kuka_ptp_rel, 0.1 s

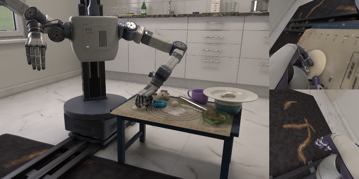R joints -19 128 17 125 81 -42 64, 496 -293 277, 0 0 -100, 100 0 0, 96, tips 15 -12 123, 21 106 124, 4 106 125, -13 107 122, -28 104 102. L joints 44 62 -72 107 95 -45 -53, 427 191 -3, 1 -6 -100, -15 99 -6, 13, tips 17 -27 106, 17 -66 107, 6 -43 74, -10 -40 66, -21 -39 60. Torso joints 250. Camera 1527 -219 437, -91 30 -27, 31 95 0

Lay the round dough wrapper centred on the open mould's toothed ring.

L: GRIP(5.8)
